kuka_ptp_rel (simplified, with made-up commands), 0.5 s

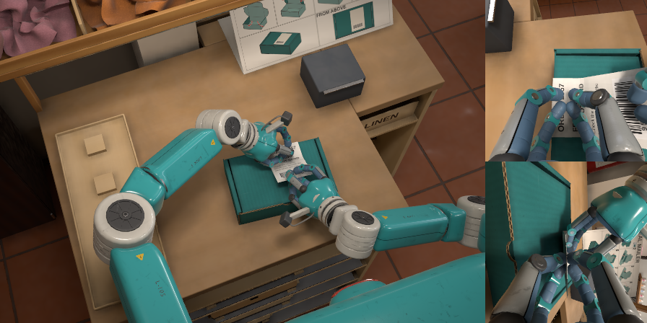R joints 36 17 -60 121 -16 -89 116, 445 -18 102, 87 20 -45, 43 -74 51, 6, tips 0 -8 123, 10 0 123, 0 11 122, -8 0 123. L joints 85 30 -90 70 -51 44 -103, 521 -25 79, -5 -64 -77, -75 -48 45, 8, tips 0 13 123, 14 0 123, 0 -8 121, -8 0 121. Torso joints 467. Base. Camera -1 225 1168, 43 -13 -89, -33 -94 -2

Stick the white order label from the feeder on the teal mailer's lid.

R: GRIP(10.4)
R: SET_index({index_x 4.5, index_y 0.0, index_z -0.2})
R: SET_middle({middle_x 0.0, middle_y 6.1, middle_z 0.3})
L: GRIP(28.8)
L: SET_middle({middle_x 0.0, middle_y -7.7, middle_z 1.2})
L: SET_ring({ring_x -7.7, ring_y 0.0, ring_z 1.2})
